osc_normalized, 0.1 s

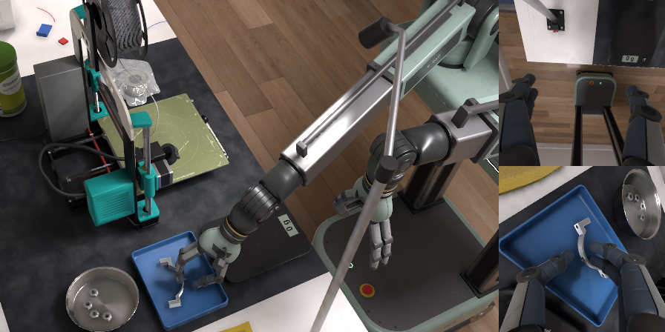R 824 31 36, 61 3 -79, 65 -58 48, 22, tips 0 -20 145, 12 19 147, -12 19 147. L 535 174 252, 0 0 -100, 0 -100 0, 126, tips 0 75 145, 12 -74 147, -12 -74 147. Camera 1144 634 1309, -36 -51 -78, -88 46 10

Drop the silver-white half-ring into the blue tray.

[-0.004, -0.004, 0.050, 0.000, 0.000, 0.000, 0.56, 0.000, 0.000, 0.000, 0.000, 0.000, 0.000, 0.000, 0.000, 0.000, 0.000, 0.000, 0.000, 0.000, 0.000, 0.000, -1.00, 0.000, 0.000, 0.000, 0.000, 0.000, 0.000, 0.000, 0.000, 0.000]
